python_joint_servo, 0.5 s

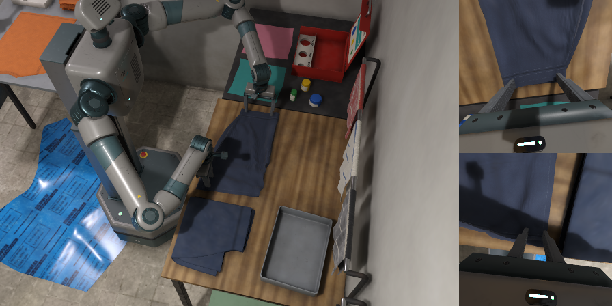R joints 53 43 -74 124 59 -95 76, 469 -192 842, 5 0 -100, 0 -100 0, 39. L joints 84 38 -108 96 82 -69 -30, 612 223 843, 0 0 -100, -100 0 0, 111. Torso joints 764. Base. Camera 788 -1038 2436, -14 53 -84, 98 22 -2
right.servo_j([0.923, 0.755, -1.298, 2.169, 1.027, -1.656, 1.318])
right.gripper.move(0.039)
left.servo_j([1.460, 0.663, -1.886, 1.673, 1.435, -1.196, -0.518])
left.gripper.move(0.111)
torso.move(0.764)
base.move(0.000, 0.000, 0.000)

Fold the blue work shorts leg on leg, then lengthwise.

left.servo_j([1.420, 0.650, -1.891, 1.640, 1.411, -1.168, -0.527])
left.gripper.move(0.108)
